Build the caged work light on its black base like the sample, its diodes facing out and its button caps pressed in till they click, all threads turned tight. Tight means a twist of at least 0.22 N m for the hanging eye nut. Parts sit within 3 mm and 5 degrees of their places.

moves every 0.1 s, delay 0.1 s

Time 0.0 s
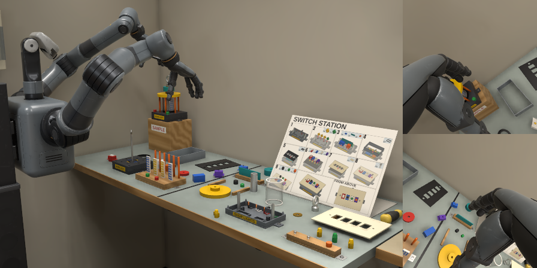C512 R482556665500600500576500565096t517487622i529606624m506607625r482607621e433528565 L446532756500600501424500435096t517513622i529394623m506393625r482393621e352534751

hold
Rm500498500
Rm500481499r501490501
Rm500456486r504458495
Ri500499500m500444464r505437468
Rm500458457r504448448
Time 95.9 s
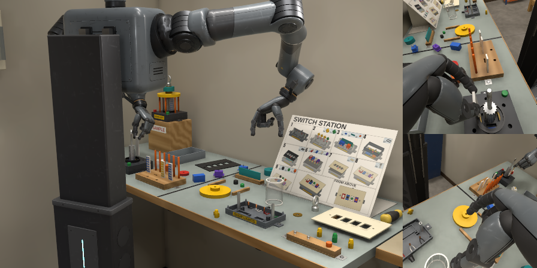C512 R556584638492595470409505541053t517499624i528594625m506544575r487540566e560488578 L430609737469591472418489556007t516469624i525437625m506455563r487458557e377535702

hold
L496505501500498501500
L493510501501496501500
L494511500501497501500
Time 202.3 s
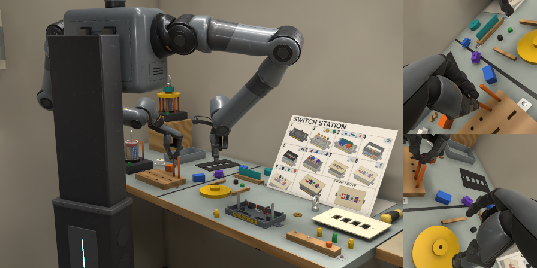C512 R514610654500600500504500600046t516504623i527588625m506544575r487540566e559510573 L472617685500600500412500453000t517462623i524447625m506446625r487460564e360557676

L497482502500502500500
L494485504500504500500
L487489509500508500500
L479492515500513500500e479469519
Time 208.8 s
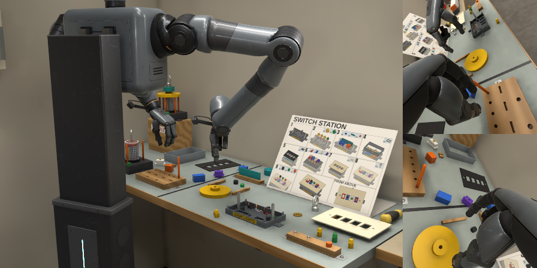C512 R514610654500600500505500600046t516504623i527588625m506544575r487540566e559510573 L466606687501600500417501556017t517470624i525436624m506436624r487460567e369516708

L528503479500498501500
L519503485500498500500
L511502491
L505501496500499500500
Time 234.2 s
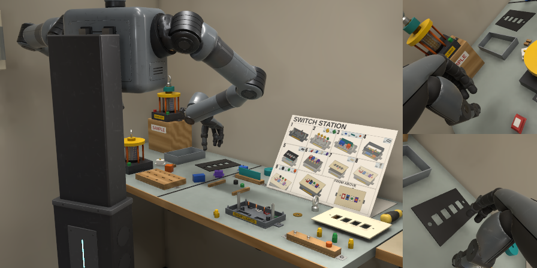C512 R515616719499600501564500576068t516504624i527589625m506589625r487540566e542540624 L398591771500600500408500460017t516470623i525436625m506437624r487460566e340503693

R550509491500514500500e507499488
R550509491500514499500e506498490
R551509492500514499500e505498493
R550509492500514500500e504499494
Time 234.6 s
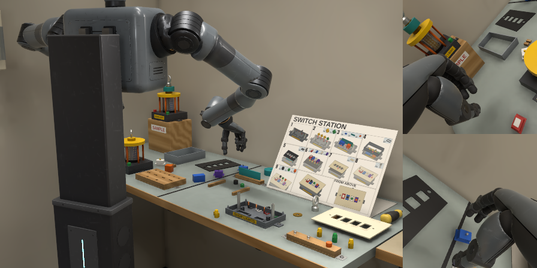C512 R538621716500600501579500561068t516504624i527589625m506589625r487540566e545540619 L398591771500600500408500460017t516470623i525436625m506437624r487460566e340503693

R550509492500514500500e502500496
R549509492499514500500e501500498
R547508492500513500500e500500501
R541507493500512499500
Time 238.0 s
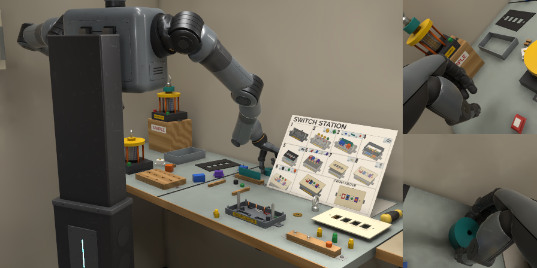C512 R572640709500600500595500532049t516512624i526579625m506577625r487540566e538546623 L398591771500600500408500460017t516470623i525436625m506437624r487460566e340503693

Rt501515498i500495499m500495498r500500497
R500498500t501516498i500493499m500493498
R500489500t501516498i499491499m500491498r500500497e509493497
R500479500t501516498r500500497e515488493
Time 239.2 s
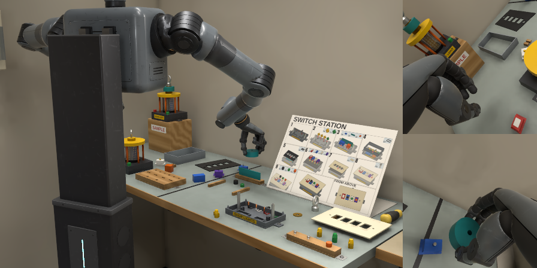C512 R546619714500600501586500552047t516514623i526578624m506577624r487542558e546538618 L398591771500600500408500460017t516470623i525436625m506437624r487460566e340503693

R450486510499487500500
R450486510500487500500
R450486510500487501500e494500512
R450486510500488501500e493498515
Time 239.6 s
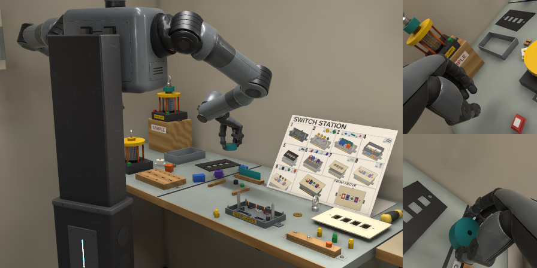C512 R524613718500600500574500568047t516514623i526578624m506577624r487542556e544539622 L398591771500600500408500460017t516470623i525436625m506437624r487460566e340503693

R449486510500488500500e491500516
R450486510500487500500e490501517
R450487510500487501500e488500518
R450486510500487501500e486500519
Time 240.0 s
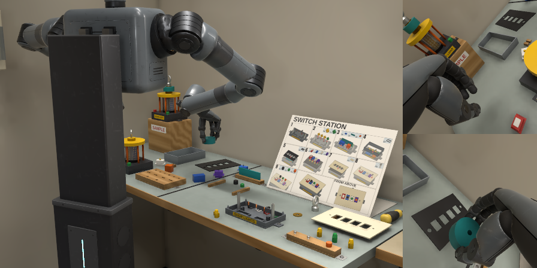C512 R502607723500600500559500581047t516514623i526578624m506577624r487542556e539539630 L398591771500600500408500460017t516470623i525436625m506437624r487460566e340503693

R450486510500487500500e484500520
R450487509500488500500e483499521
R449486510500488501500e481498521
R450487510500487501500e479498521
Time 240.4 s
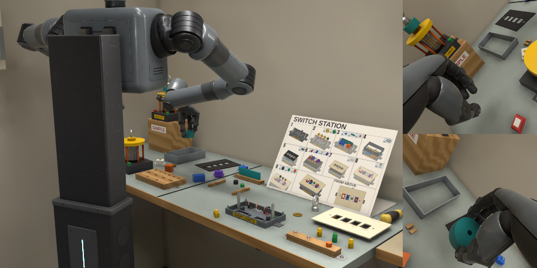C512 R479601727500600500543500590047t516514623i526578624m506577624r487542556e531539639 L398591771500600500408500460017t516470623i525436625m506437624r487460566e340503693

R450487510500487500500e478497521
R449487510501487500500e476496521
R450487510500487500500e474495520
R450487510500487500500e473494520
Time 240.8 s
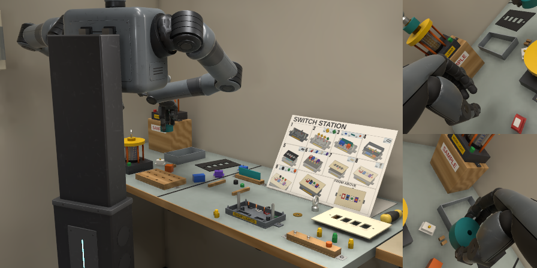C512 R457595731500600500524500597047t516514623i526578624m506577624r487542556e520537648 L398591771500600500408500460017t516470623i525436625m506437624r487460566e340503693

R450487510500488501500e472493519
R452487509500488501500e471492517
R458488508501489500500e473492514
R466491506501491500500e477494510
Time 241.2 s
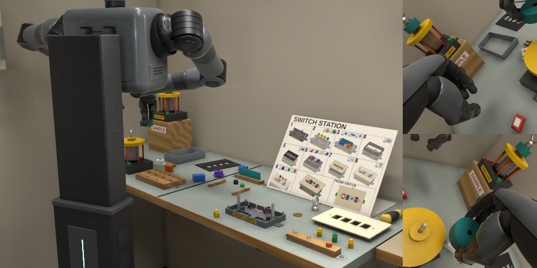C512 R436590735500600500506500600047t516514623i526578624m506577624r487542556e508533656 L398591771500600500408500460017t516470623i525436625m506437624r487460566e340503693

R476494504500494501500e484496507
R485495503500496501500
R493498501
R499499500
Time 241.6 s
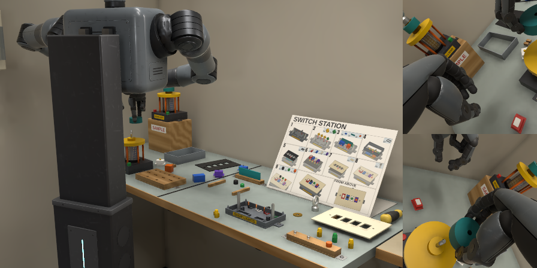C512 R428588737500600500499500600047t516514623i526578624m506577624r487542556e502532658 L398591771500600500408500460017t516470623i525436625m506437624r487460566e340503693

hold
hold
hold
R495505495
R489511491
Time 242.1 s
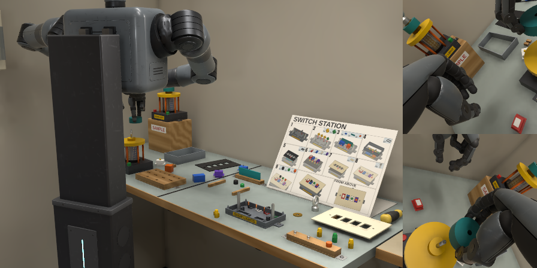C512 R428588737500600500499500600047t516514623i526578624m506577624r487542556e502533658 L398591771500600500408500460017t516470623i525436625m506437624r487460566e340503693

R488513491500500501500
R491512493
R496509496
R499507499
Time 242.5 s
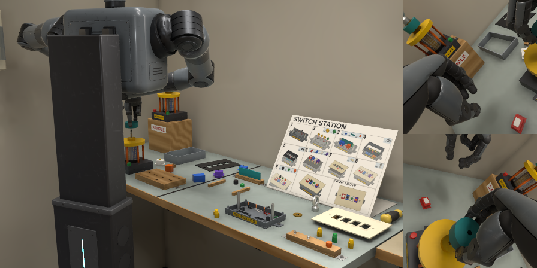C512 R423594733499600500499500600047t516514623i526578624m506577624r487542556e499535657 L398591771500600500408500460017t516470623i525436625m506437624r487460566e340503693

R501506500
R501504500
R500502500
hold
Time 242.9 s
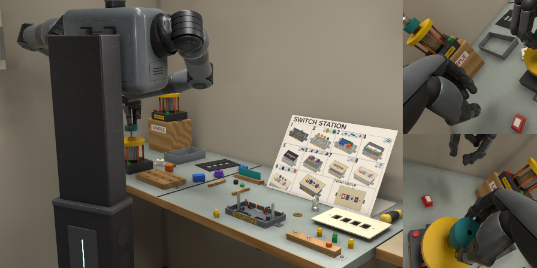C512 R424597733499600500499500600047t516514623i526578624m506577624r487542556e499536656 L398591771500600500408500460017t516470623i525436625m506437624r487460566e340503693

hold
hold
R501505499
R501511499
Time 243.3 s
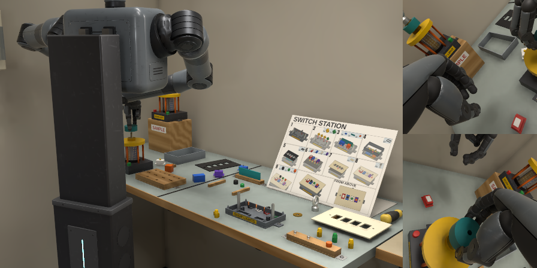C512 R424598733499600500499500600047t516514623i526578624m506577624r487542556e499537656 L398591771500600500408500460017t516470623i525436625m506437624r487460566e340503693

R500514500
R499514500
R500511499
R500507499
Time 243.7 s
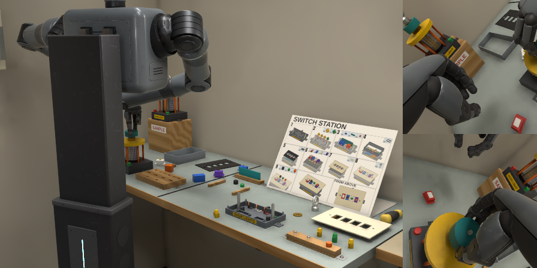C512 R423603733499600500499500600047t516514623i526578624m506577624r487542556e497539655 L398591771500600500408500460017t516470623i525436625m506437624r487460566e340503693

hold
hold
hold
R500500500t501508499i500496499m500496499
Rt501500500i500499500m500499500
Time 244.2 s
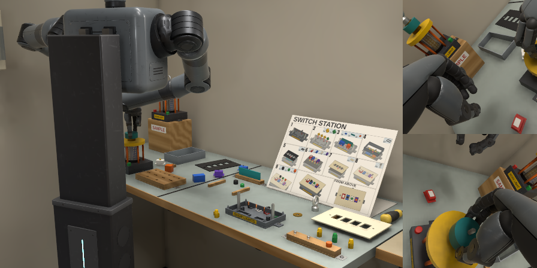C512 R424604733499600500499500600047t516514623i526578624m506577624r487542556e497539655 L398591771500600500408500460017t516470623i525436625m506437624r487460566e340503693

Rt500499500i500501500m500501500
Rt500499500i500502500m500502500
Rt500499500i500502500m500503500
Rt500498500i500503500m500503500
Rt500493500i501507500m500508500r500499504
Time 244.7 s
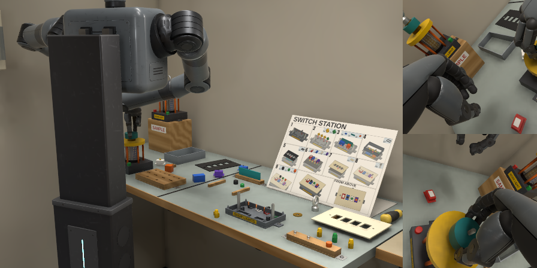C512 R424604733499600500499500600053t517511624i527581624m506580624r487542556e497539655 L398591771500600500408500460017t516470623i525436625m506437624r487460566e340503693

Rt500495500r500499505
Rr500500506
Rr500499506
R500495500r500499505e502495503
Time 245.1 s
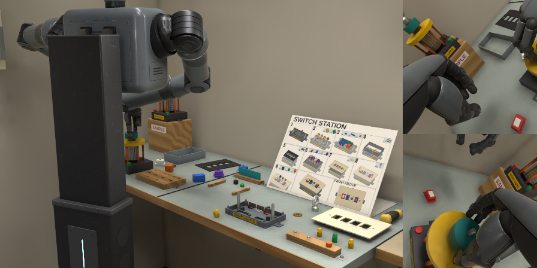C512 R424604733499600500499500600064t517507624i527587624m506587624r487541563e497539655 L398591771500600500408500460017t516470623i525436625m506437624r487460566e340503693

R500486500
R503481497500501500500r500500502
R507481493500503500500
R516486485500505500500
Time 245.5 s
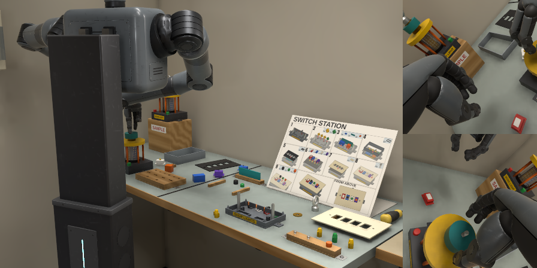C512 R425597732499600500501500600064t517506623i527587624m506587624r487540567e500537656 L398591771500600500408500460017t516470623i525436625m506437624r487460566e340503693

R527493475499507499500
R535498469500508499500e536505485
R538500466500509500500e538505481
R535501468500508500500e533506480
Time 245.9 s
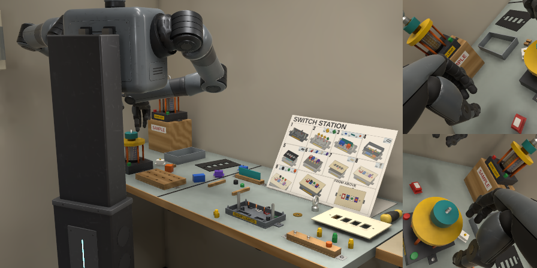C512 R439595720499600501513500599064t517506623i527587624m506587624r487540567e515539649 L398591771500600500408500460017t516470623i525436625m506437624r487460566e340503693

R529501472499507499500e526505481
R522501479499505499500e519503486
R514501486499503499500
R508501492499502500500
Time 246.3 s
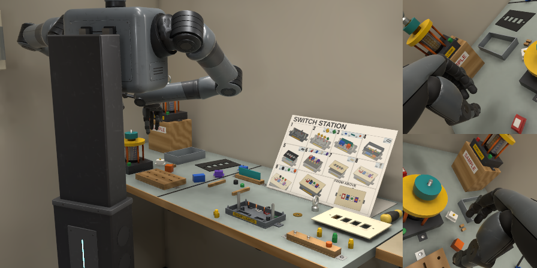C512 R449596710500600500521500598064t517506623i527587624m506587624r487540567e525541643 L398591771500600500408500460017t516470623i525436625m506437624r487460566e340503693

R503500497500501500500
hold
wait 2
Ri500501500m500499500
Rt500496500i500506501m500489498
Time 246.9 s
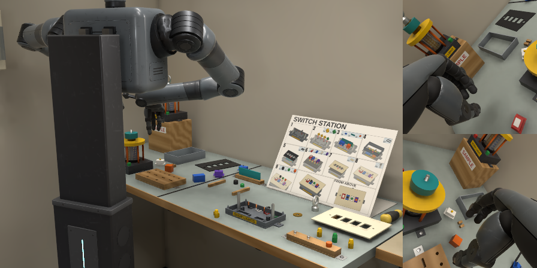C512 R450596709500600500521500598064t517506623i527587624m506587624r487540567e525541642 L398591771500600500408500460017t516470623i525436625m506437624r487460566e340503693

Rt500489500i501512501m500467480
Rt500484499i501515500m500461462
Rt500485498i501512498m500471459
hold
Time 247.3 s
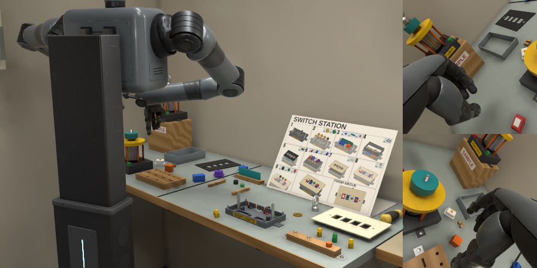C512 R450596709500600500521500598066t516493623i529601625m506550596r487540567e525541642 L398591771500600500408500460017t516470623i525436625m506437624r487460566e340503693

hold
Rm500499494
hold
Rm500500497
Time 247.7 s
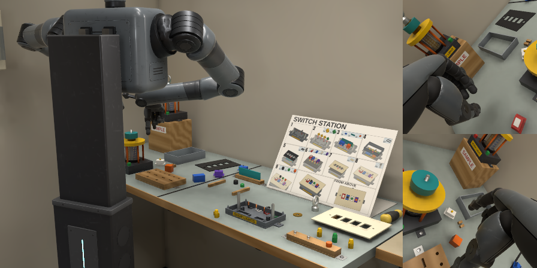C512 R450596709500600500521500598070t516487622i529605624m506543577r487540567e525541642 L398591771500600500408500460017t516470623i525436625m506437624r487460566e340503693

hold
hold
R508502493500503500500t500510502i499492502
R518504484500507500500t501515502i499486502
R529506475500510500500t501517497i499485499e519504478
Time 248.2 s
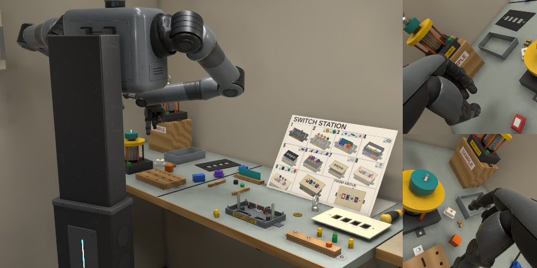C512 R452596707500600500525500597064t516492623i529601625m506543575r487540567e528542639 L398591771500600500408500460017t516470623i525436625m506437624r487460566e340503693

R537508468500513500500t500513493i499489496e524503472
R540510464500514500500t500511486i499490489e525504467
R540510463500515500500t500511487i499488485e524503465
R540509464499515500500t500509491i499489488e522500464
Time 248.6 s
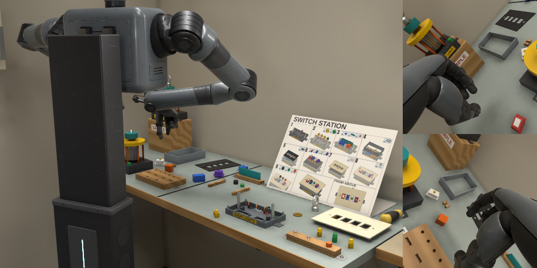C512 R468600693500600501543500590036t517511614i527583618m506543575r487540567e539543625 L398591771500600500408500460017t516470623i525436625m506437624r487460566e340503693

R540509465499515499500t500501499i500499500m500500499e520498463
R540510465500515499500t500506498i500497499m500500497r500500498e519495462
R540510464500515500500t500502499m500500499r500500499e518492461
R541510464499514500500t500506498i499493495m500500499r500500499e517490461
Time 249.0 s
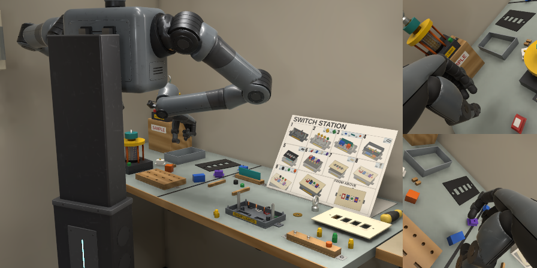C512 R486604678500600501563500578025t517518608i527576611m506544574r487540566e548541608 L398591771500600500408500460017t516470623i525436625m506437624r487460566e340503693

R541510464499514499500t500508498i499491496m500500497r500500497e515487462
R540510465500515499500t500499500i500501500m500500501r500500501e513484463
R540510465500515500500e511481464
R540511465499515500500e510479466
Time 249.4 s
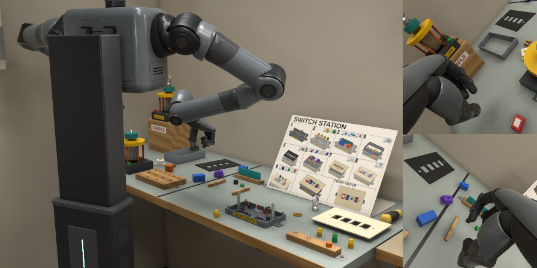C512 R504608662500600501578500562018t517522607i526570608m506543573r487540565e554534591 L398591771500600500408500460017t516470623i525436625m506437624r487460566e340503693

R539511465500514500500e507478468
R540511465500514499500e506476470
R541511464499515499500e504476474
R540511464500515500500e503474477
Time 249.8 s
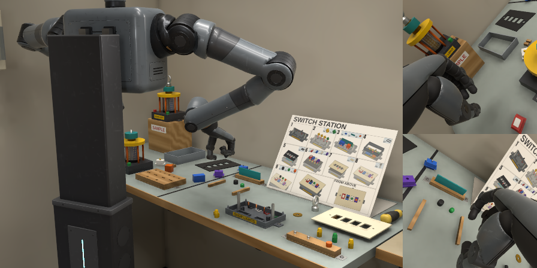C512 R522613647500600500590500543023t517519607i526574609m506543574r487540566e557523577 L398591771500600500408500460017t516470623i525436625m506437624r487460566e340503693

R540512465500515500500e502475480
R540512465500515500500e500477482
R540512465500514500500e500477486
R540512465499514499500
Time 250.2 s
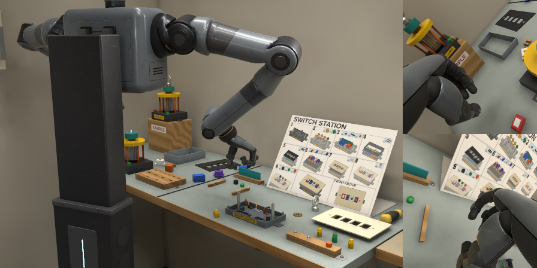C512 R540619631499600501598500521023t517519607i526574609m506543574r487540566e557512569 L398591771500600500408500460017t516470623i525436625m506437624r487460566e340503693

R540512465499515499500
R540512465500515500500
R540512464500514500500
R539512464500514500500
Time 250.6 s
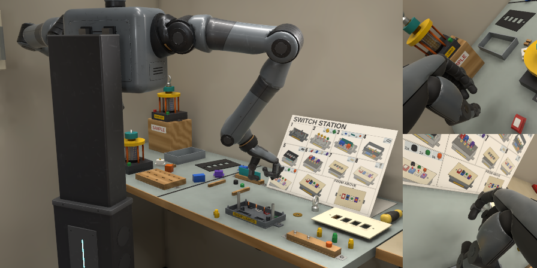C512 R558624616500600500600500499023t517519607i526574609m506543574r487540566e557506565 L398591771500600500408500460017t516470623i525436625m506437624r487460566e340503693

R538512466500514500500
R534510470499513500500
R528508475499510500500
R520506483500507499500
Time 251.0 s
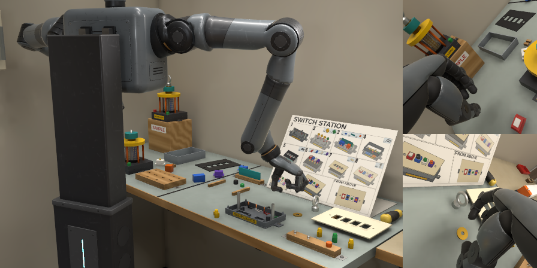C512 R574629602499600500598501479023t517519607i526574609m506543574r487540566e556503564 L398591771500600500408500460017t516470623i525436625m506437624r487460566e340503693

R512503489500505499500
R505501495
hold
R500500500
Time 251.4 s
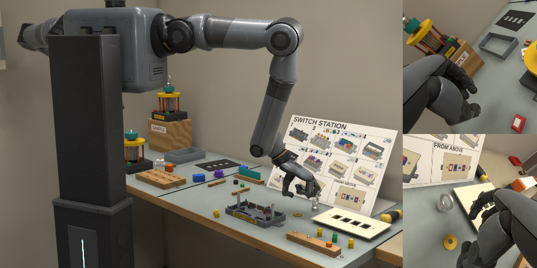C512 R579630597500600500596500473023t517519607i526574609m506543574r487540566e556503563 L398591771500600500408500460017t516470623i525436625m506437624r487460566e340503693

hold
R500502500
R499509501
R497517501e501516505
R497523501
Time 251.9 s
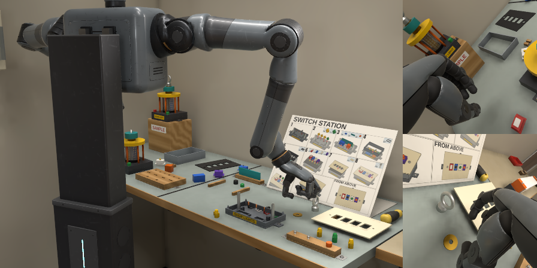C512 R579633598500600500596500473023t517519607i526574609m506543574r487540566e556507564 L398591771500600500408500460017t516470623i525436625m506437624r487460566e340503693

R497525502
R498521500
R499515500
R499511500
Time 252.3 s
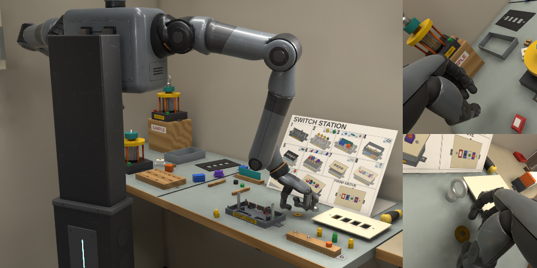C512 R578643598500600500596500473023t517519607i526574609m506543574r487540566e556516566 L398591771500600500408500460017t516470623i525436625m506437624r487460566e340503693

R499509500
R500505500
hold
hold
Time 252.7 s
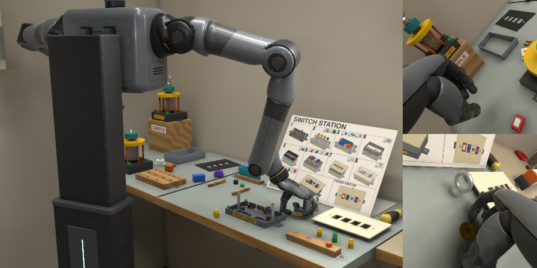C512 R578646598500600500596500473023t517519607i526574608m506543574r487540566e555518566 L398591771500600500408500460017t516470623i525436625m506437624r487460566e340503693

Rt500505501i500496501
hold
Rt500504500i500496500
Rt500502500i500495500
Rt500502500i500495500
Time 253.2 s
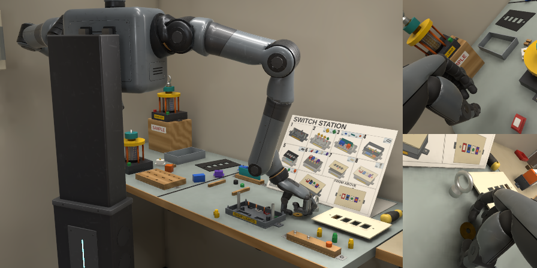C512 R578646598500600500596500473017t517523607i526570609m506543574r487540566e555518566 L398591771500600500408500460017t516470623i525436625m506437624r487460566e340503693

hold
Rt500503500i500496500
Rt500503500i500496500
Rt500502500i500500501
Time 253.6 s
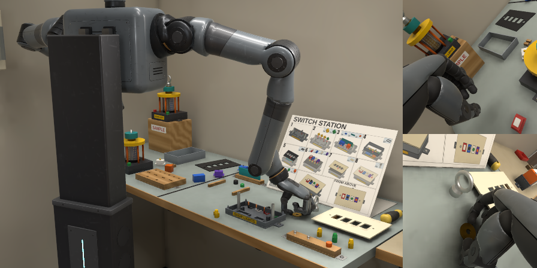C512 R578646598500600500596500473013t517525607i526565609m506543574r487540566e555518566 L398591771500600500408500460017t516470623i525436625m506437624r487460566e340503693

Rt500501500i500499500
Rt501502499i500497498m500500497r500500497
hold
R500500499t501503499i500495498m500500497r500500497
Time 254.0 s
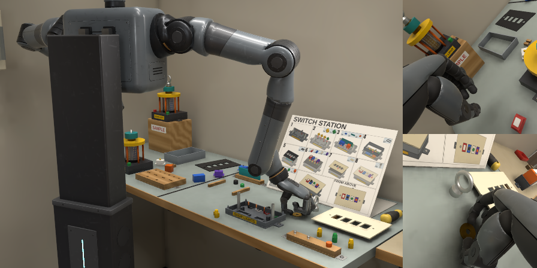C512 R577646598500600500596500473012t517525607i526565608m506544572r487540564e555518566 L398591771500600500408500460017t516470623i525436625m506437624r487460566e340503693

R501496499t500503499m500500497r500500497
R501492500
R500491500i500495499m500500497r500500497
R500488500
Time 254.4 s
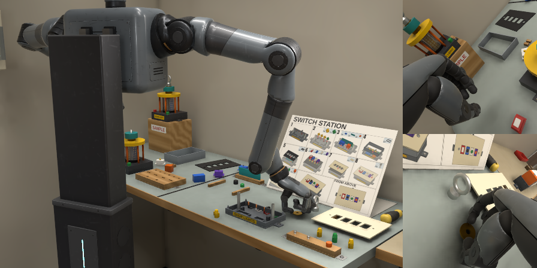C512 R578643598500600500596500473012t516526608i526565609m506544569r487540561e555515565 L398591771500600500408500460017t516470623i525436625m506437624r487460566e340503693

R500484500m500500497r500501498
R498480502
R495475505500498500500
R486476513500495500500t501503499m500501498r500501498
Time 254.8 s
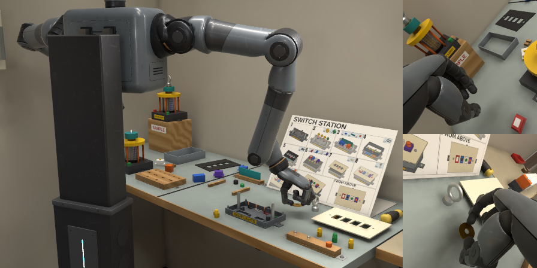C512 R577634599500600500597500474011t517526608i526564609m506544566r487541559e556508564 L398591771500600500408500460017t516470623i525436625m506437624r487460566e340503693

R475483523500492500500
R466488532500490500500e502504506
R462490536500489501500e503507509
R461490537500488501500
